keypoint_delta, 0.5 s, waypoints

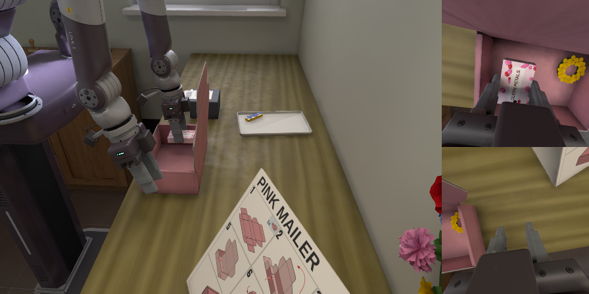R -153 453 526, 34 94 -8, -8 -5 -100, 36. L -128 519 827, 13 99 -6, -7 -5 -100, 51. Base. Camera 1383, 0 57 82, 100 1 0

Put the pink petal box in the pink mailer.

R501500501 L505561494500499503500500494 B500500500
